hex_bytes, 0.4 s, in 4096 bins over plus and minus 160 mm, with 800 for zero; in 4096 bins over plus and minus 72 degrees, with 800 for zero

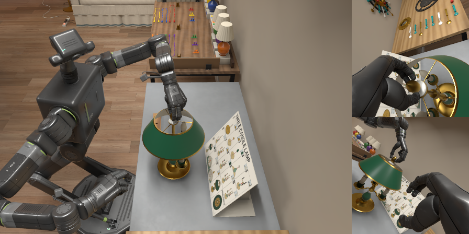R -194 857 555, 43 76 48, 51 -65 57, 49, tips 15 15 124, 24 79 125, 6 78 125, -10 40 66, -22 39 60. L -15 823 886, 1 100 1, -43 0 90, 27, tips 15 -26 124, 24 -67 125, 6 -67 125, -10 -43 56, -22 -42 51. Base. Camera 1197, 0 69 73, 100 0 0

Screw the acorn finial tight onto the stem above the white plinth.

7FC7FD8008008008007D980080080080080080080080080080080080080080080080B7F78037F780031FB97800800800800800800800800800800800800800800800800800800
